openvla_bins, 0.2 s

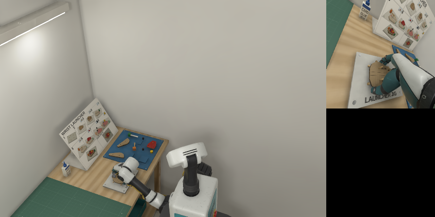R -264 425 1830, -3 80 60, -67 -46 58, 82, tips 15 0 124, 24 97 125, 6 98 125, -10 43 56, -22 42 51. Base. Camera 1450, 1 -80 -59

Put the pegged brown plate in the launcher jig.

128 127 128 128 128 128 230 128 122 128 128 132 128 128 132 128 128 128 128 128 128 128 128 128 128
